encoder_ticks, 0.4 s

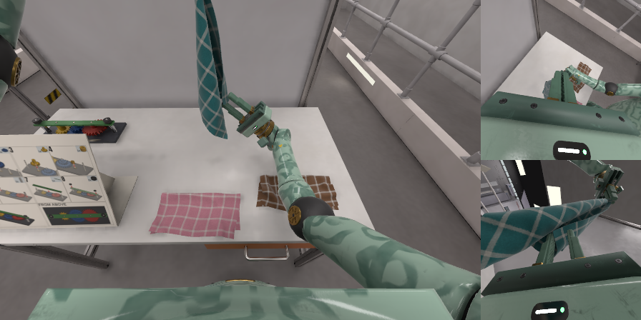R joints 42 -19 15 49 135 -99 -162, 572 34 1130, 17 78 60, -12 -59 80, 26. L joints 103 19 -46 62 131 -114 18, 577 77 1397, 26 -66 -70, -93 -37 1, 2. Torso joints 397. Base. Head 0 52. Camera 122 0 1427, 62 0 -79, 0 -100 0
2529,1835,2216,2604,3585,920,206,26,3225,2269,1526,2756,3542,746,2253,2,397,0,0,2048,2049,2639

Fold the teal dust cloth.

2533,1833,2216,2600,3581,925,203,23,3225,2269,1526,2757,3542,746,2253,5,397,0,0,2048,2048,2639
